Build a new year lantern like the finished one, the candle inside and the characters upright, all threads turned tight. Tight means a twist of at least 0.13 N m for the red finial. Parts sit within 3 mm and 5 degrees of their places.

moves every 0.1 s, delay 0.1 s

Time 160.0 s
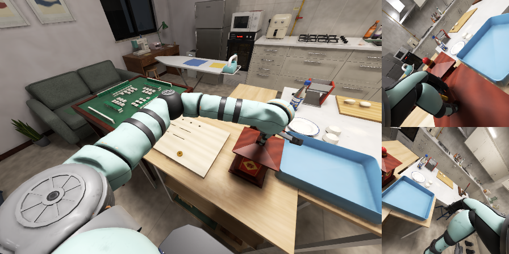C544 R612545253500600500583501555081t513490603i518589604m503590605e616523173 L565599332498600500444499417026t513482605i518444605m504443605e480554333 E533538

hold
L498499500
hold
L499498500
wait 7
L498499499t501480494i499512496m500508497
L498500499t500493499i500504499m500503499
Lt500501500i500499500m500499500
L498498500t500501500i500498500
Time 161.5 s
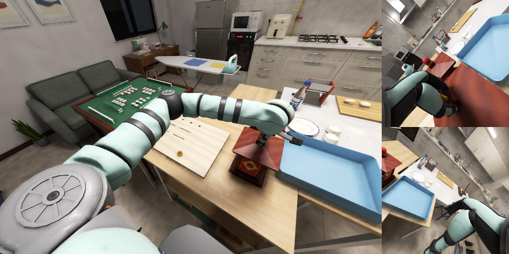C543 R612545253500600500584501555081t513490603i518589604m503590605e617523173 L565599332498600500444499417027t513483605i518444605m504443605e480554333 E533538

L498492500t500501500i500498500m500498500
L497486500t500502500i500498500m500498500
L488483502501501500500t500504500i500495500m500494500
L477484504500503500500t500508499i500489500m500489500
L465494507500503500500t500511500i500485500m500485500
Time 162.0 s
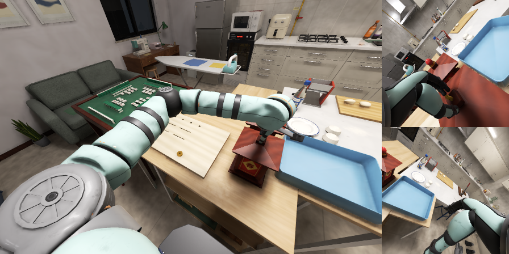C543 R612545253500600500584501555081t513490603i518589604m503590605e616523173 L563594333498600501443499418034t513486605i518440605m504440606e478551334 E533538

L456506508500503500500t500508500
L453514509500504500500
L453517510499504500500i500498500
L453518510499503500500m499500500
L454518509500503500500
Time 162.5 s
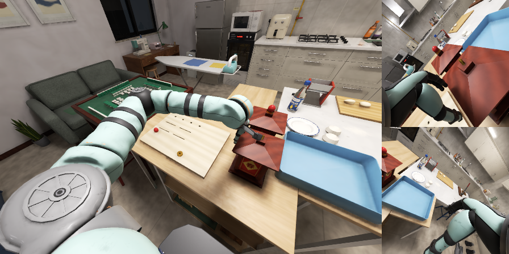C544 R612545253500600500583501555081t513490603i518589604m503590605e617523172 L541598338499600501438500422058t513496605i518425605m504425606e454554338 E533538

L454518509500504500500
L453518509500504500500
L453518510500503500500
L454518510499503500500
L454518509499504500500
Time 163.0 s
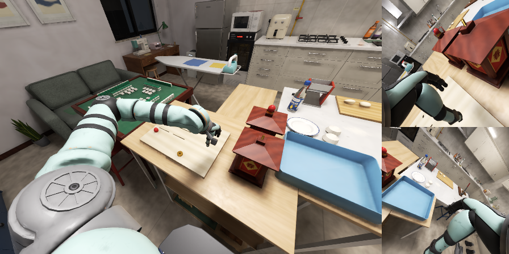C544 R612545253500600500583501555081t513490603i518589604m503590605e617523173 L516609343500600501433501426058t513496605i518425605m503425606e426556334 E533538

L454518509500504500500
L454518509500503500500
L455518509500503500500
L457519509500503500500
L461520508500503500500
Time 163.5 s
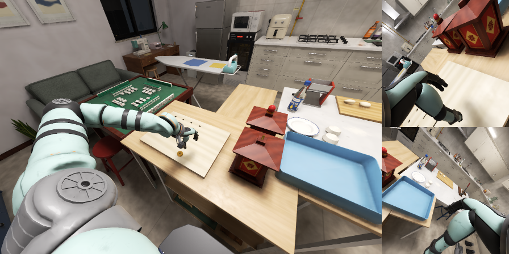C543 R612545253500600500584500555081t513490603i518589604m503590605e617523173 L491620349500600501427500431058t513496605i518425605m503425606e405550322 E533538

L471521505500503500500
L482520503500502500500
L492515501
L498509499
L500504499
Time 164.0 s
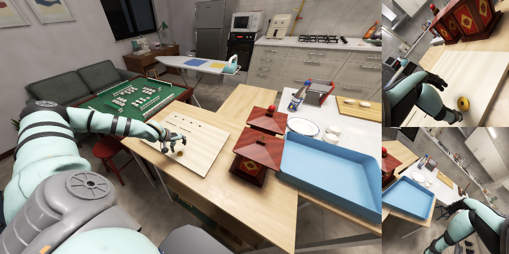C543 R612545253500600500584500555081t513490603i518589604m503590605e617523173 L477631352500600501424501435058t513496605i518425605m503425606e399549317 E533538

hold
hold
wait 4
L501498499
hold
hold
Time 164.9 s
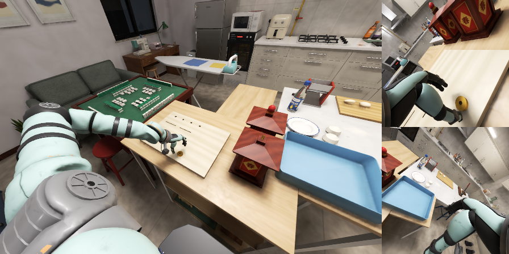C543 R612545253500600500584500555081t513490603i518589604m503590605e617523173 L477632352500600501425501434058t513496605i518425605m503425606e399550317 E533538

L500499499
hold
L500500499t500499500i500502500m500503500
L500506499499501500500t500496500i500504500m500505500
L500513499i500504500
L500518499t500496500i500504500m500505500
L499520499t500497500i500504500m500505500
